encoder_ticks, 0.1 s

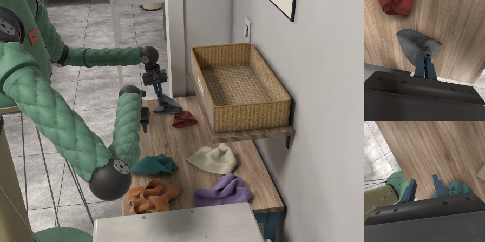R joints 46 40 -85 128 46 -70 11, 481 10 901, 9 37 -93, 97 -25 -1, 43. L joints 1 44 -17 118 38 -90 -67, 594 367 862, 18 -3 -98, -97 13 -18, 4. Torso joints 857. Base. Camera 495 -1550 1871, 9 85 -52, 99 -12 -3
2575,2506,1085,3504,2566,1257,2171,43,2063,2546,1852,3391,2485,1020,1290,4,857,0,0,2048

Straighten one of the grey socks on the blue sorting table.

2576,2506,1085,3505,2567,1256,2172,43,2088,2533,1854,3384,2488,983,1312,0,855,0,0,2048
